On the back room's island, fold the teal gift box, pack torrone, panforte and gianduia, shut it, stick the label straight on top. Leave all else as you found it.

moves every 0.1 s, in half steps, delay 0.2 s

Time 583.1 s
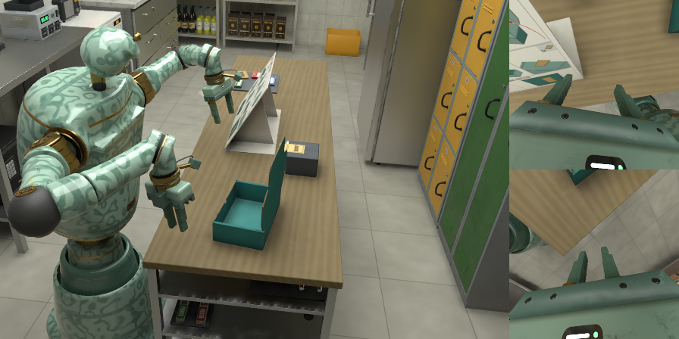C530 R459677478516599496583485447026e403627425 L478671629524597494448508415078e429640691

L491512643511530499500e418562498
L505514639510528501500
L508514641511528499500
L507514643511528499500
L506514634510528498500e484508497
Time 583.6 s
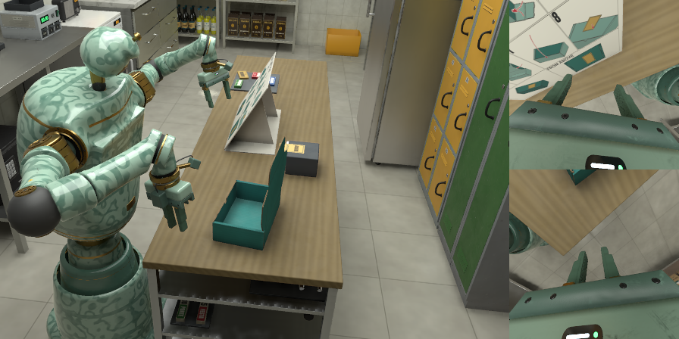C530 R459677479516599496583485447026e403627425 L473673665524597495428514432078e403655694

L504512612510522498500e494508498
L503508579508516499500
L502502541506508500500
L501500517
hold
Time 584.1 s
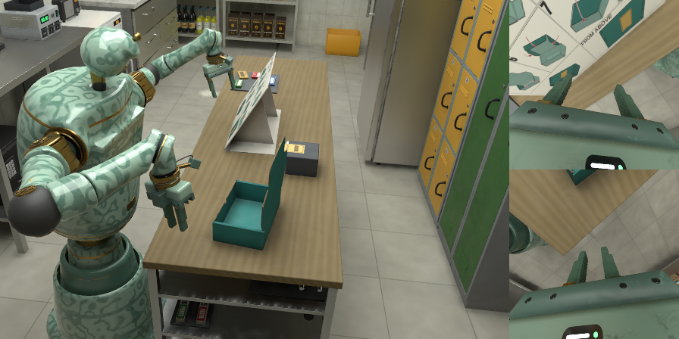C530 R459677479516599496583485447026e403627425 L475676695524597496415519451078e399659693

hold
hold
B500503500
B500508501
B499513502
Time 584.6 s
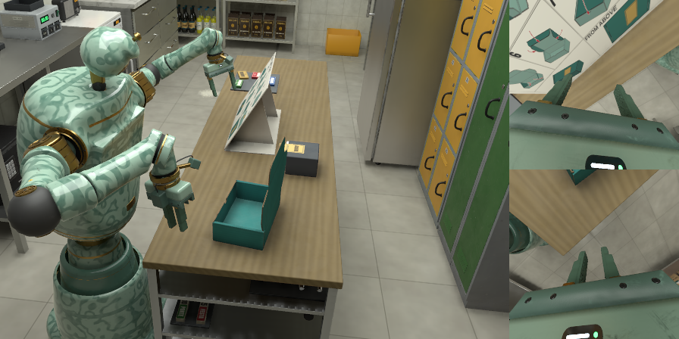C530 R459677479516599496583485447026e403627425 L475676697524597497415520452078e399659693

B499519502
B499524502
B499529503
B498534504
B498538504
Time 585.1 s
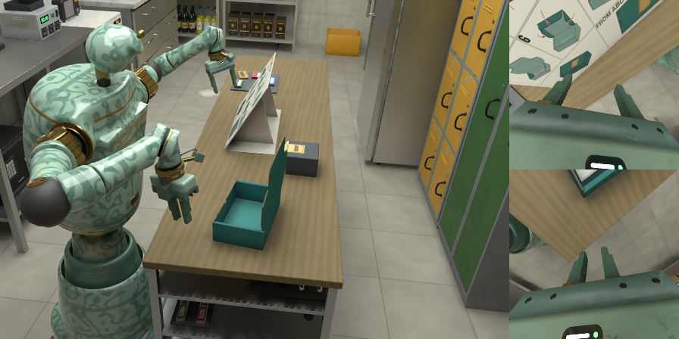C530 R461677488516599496584485447026e405627433 L476675707524597498415520451078e400659701

B498543504
B497546505
B497550506
B497553506
B497555506
